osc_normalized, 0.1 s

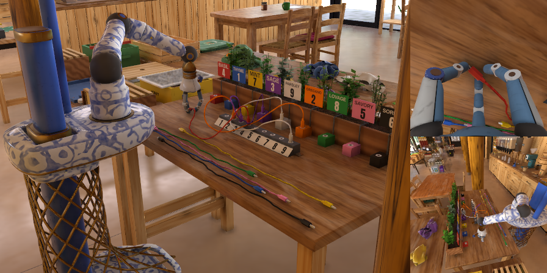R 519 198 836, 0 4 -100, -8 -100 -4, 29, tips 0 -30 147, 16 10 147, -17 10 147. Base. Camera -532 -1471 1505, 52 77 -38, 82 -57 -4

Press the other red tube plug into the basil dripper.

[0.000, 0.000, 0.000, 0.000, 0.000, 0.000, 0.60, 0.000, 0.000, 0.000, -0.015, -0.010, 0.000, 0.019, -0.012, -0.001, 0.000, 0.000, 0.000]
